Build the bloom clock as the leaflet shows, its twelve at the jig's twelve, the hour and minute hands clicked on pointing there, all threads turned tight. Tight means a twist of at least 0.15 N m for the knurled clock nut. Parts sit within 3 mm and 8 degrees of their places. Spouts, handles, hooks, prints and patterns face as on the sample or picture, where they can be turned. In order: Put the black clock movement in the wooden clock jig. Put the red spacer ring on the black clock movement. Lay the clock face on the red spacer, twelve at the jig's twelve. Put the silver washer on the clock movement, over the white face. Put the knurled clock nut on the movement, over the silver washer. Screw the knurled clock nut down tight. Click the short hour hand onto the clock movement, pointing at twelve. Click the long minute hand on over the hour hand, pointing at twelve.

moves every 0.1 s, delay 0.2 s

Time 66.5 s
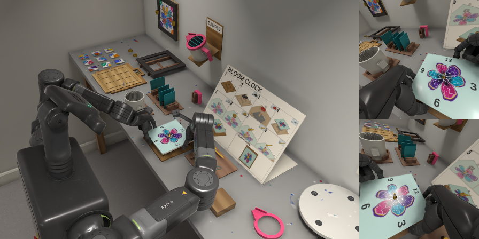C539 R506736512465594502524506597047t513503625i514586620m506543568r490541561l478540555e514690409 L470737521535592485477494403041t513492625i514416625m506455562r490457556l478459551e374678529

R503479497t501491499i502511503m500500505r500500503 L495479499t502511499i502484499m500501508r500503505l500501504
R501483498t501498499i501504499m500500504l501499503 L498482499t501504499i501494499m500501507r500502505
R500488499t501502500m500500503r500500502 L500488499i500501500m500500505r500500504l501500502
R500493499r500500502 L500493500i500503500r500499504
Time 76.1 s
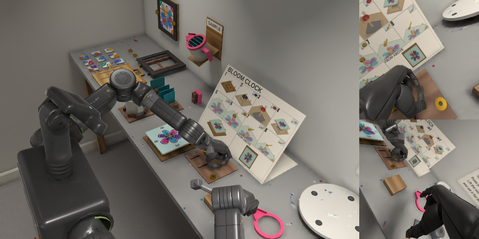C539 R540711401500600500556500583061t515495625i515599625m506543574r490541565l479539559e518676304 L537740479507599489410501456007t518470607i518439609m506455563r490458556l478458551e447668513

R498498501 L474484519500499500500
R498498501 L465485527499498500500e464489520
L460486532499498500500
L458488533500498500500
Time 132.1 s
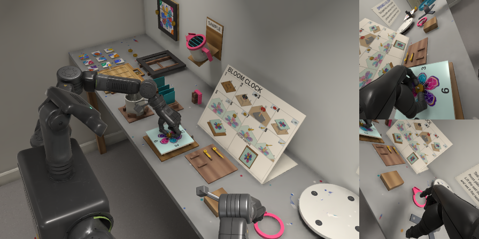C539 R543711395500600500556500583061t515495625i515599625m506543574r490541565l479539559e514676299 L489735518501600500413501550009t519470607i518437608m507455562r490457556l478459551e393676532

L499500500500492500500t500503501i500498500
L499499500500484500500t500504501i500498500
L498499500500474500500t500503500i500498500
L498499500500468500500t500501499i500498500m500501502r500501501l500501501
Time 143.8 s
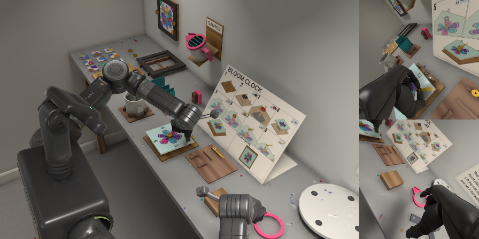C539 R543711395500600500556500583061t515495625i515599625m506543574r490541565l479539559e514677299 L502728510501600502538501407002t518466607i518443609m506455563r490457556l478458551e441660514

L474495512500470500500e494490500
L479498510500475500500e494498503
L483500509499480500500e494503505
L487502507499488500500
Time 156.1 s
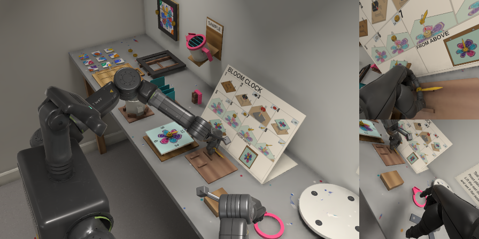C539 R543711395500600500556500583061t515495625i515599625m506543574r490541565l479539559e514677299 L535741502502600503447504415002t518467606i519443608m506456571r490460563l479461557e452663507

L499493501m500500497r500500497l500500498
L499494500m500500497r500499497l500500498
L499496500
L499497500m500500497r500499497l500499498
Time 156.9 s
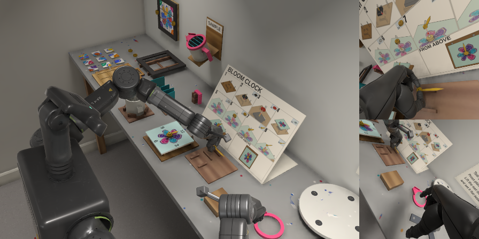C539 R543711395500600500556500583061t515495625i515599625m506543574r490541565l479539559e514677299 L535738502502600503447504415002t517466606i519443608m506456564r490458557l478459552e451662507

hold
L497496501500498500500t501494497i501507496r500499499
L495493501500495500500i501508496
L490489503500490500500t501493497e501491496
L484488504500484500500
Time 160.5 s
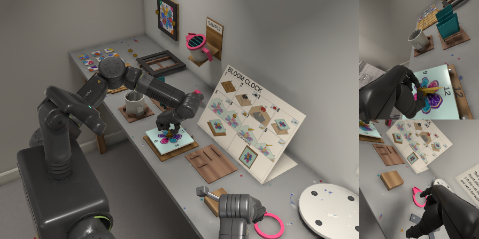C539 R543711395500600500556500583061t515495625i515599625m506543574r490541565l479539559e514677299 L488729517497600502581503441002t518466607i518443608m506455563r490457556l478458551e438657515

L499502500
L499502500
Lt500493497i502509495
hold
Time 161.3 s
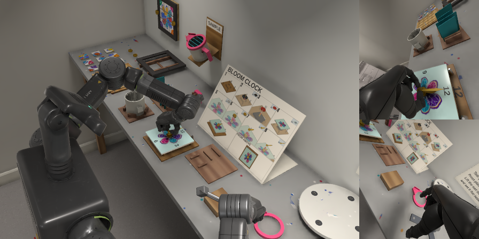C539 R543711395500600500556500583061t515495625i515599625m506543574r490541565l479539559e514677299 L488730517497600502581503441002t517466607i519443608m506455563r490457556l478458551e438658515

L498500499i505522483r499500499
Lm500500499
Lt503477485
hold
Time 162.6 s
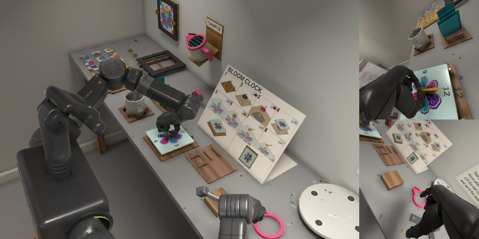C539 R543711395500600500556500583061t515495625i515599625m506543574r490541565l479539559e514677299 L488731517498600502582503443002t518466607i519443609m506455563r489457556l478458551e439658516

L498510500
L498511500
L498512500
L498512500
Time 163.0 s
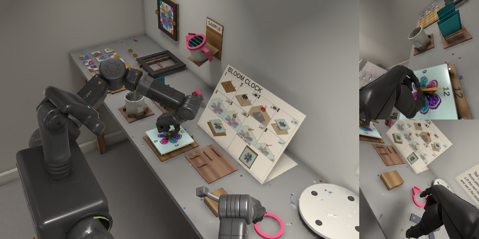C539 R543711395500600500556500583061t515495625i515599625m506543574r490541565l479539559e514677299 L488731516498600502582503443002t518466606i519442608m506455563r489457556l478458551e439659516

L498512500i505522485
L498511500
L498509500
L498506500
L498503500
L498501500
L498499500
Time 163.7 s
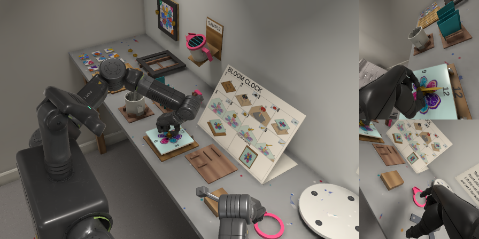C539 R543711395500600500556500583061t515495625i515599625m506543574r490541565l479539559e514677299 L488731517498600502582503443002t517466606i518442608m506455563r489457556l478458551e439659516

L498498500
L498497500500499500500
L498497500500494500500
L499497500500489500500
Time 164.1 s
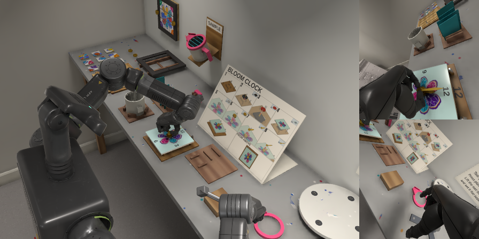C539 R543711395500600500556500583061t515495625i515599625m506543574r490541565l479539559e514677299 L488731517497600501582503444002t517466607i518443609m506455563r489457556l478458551e439659516

L499497500500491500500
hold
hold
L499499499t503482489i504518488
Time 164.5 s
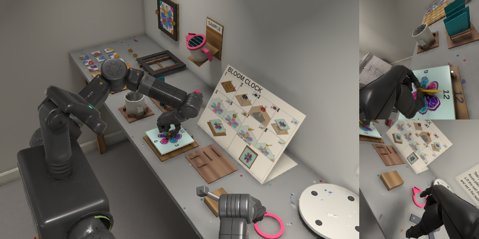C539 R543711395500600500556500583061t515495625i515599625m506543574r490541565l479539559e514677299 L488731517497600501588503453002t516466607i518443609m506455563r489457556l478458551e439659515

Lt501493497i501507497
L499500499t500501500i500499500
L498499499t500502500
L498494499t500503500i500497500
L498487500t500503500i500497500e500491497
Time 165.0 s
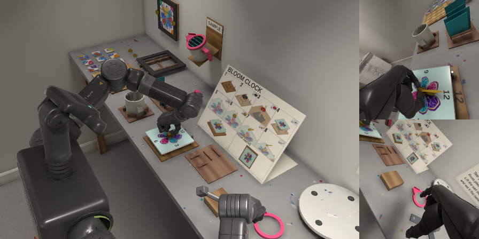C539 R543711395500600500556500583061t515495625i515599625m506543574r490541565l479539559e514677299 L488731517497600501588503453003t516467607i518442609m506455563r489457556l478458551e439659515

L496475500t500505500i499493500m500501502r500501502l500500501e496477493
L492467500t500509501i498489499m500501506e492472493
L482464498t500512500i498486498m500502507r500502506l501502505e482471497
L472466497t499510500i499488499m500501507r500501504l501501503e474470499
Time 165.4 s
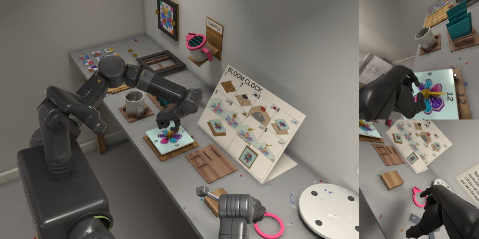C539 R543711395500600500556500583061t515495625i515599625m506543574r490541565l479539559e514677299 L487722516497600501588503453012t516473607i517435609m506456565r490458558l478458552e437652514

L465473496t500506499m500500506l501503504e470475502
L466479496i500497500r500500502l501502503
L473486497
L481491499r500500502e485490500
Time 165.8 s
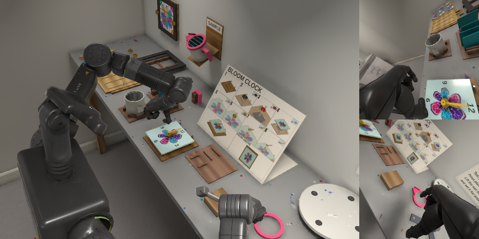C539 R543710395500600500556500583061t515495625i515599625m506543574r490541565l479539559e514677299 L474710515498600501588503453027t516483607i516424608m506457573r490459562l479462557e425642514

L489494499500500501500r500500502l500499501e492489496
L494496499r500500502e497491495
Lr500500502l500499501e499495497
L498499500l500500501
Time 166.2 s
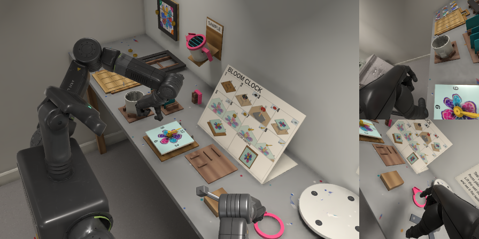C539 R543711395500600500556500583061t515495625i515599625m506543574r490541565l479539559e514677299 L469708514497600501588503452028t516483607i516423608m506457574r490459564l479461558e421638514

hold
hold
hold
L499499500
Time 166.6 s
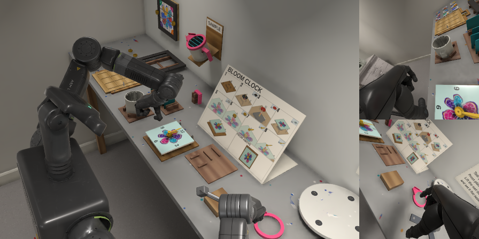C539 R543711395500600500556500583061t515495625i515599625m506543574r490541565l479539559e514677299 L469708514497600501588504452028t516483607i516423608m506457574r490459566l478461559e421637514

hold
hold
hold
hold
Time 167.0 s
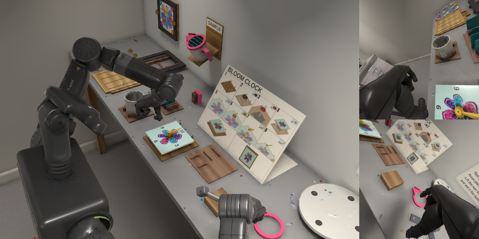C539 R543711395500600500556500583061t515495625i515599625m506543574r490541565l479539559e514677299 L469708514497600501588504453028t516483607i516423608m506457574r490459566l478461559e421637514

hold
hold
hold
hold
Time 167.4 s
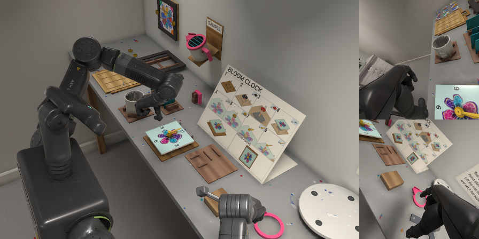C539 R543711395500600500556500583061t515495625i515599625m506543574r490541565l479539559e514677299 L469708514497600501588504453028t516483607i516423608m506457574r490459566l478461559e421637514

hold
hold
hold
hold
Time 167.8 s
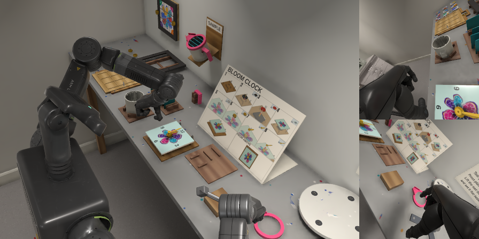C539 R543711395500600500556500583061t515495625i515599625m506543574r490541565l479539559e514677299 L469708514497600501588504453028t516483607i516423608m506457574r490459566l478461559e421637514

done
